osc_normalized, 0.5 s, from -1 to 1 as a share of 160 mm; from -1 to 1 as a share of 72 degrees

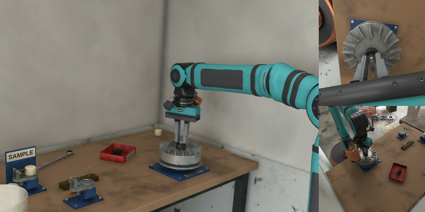R 558 -277 114, 0 0 -100, 100 -5 0, 18. Camera 90 1046 559, 38 -90 -23, -92 -40 5

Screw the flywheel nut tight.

[0.000, 0.001, -0.002, 0.001, -0.001, -0.805, 1.00]
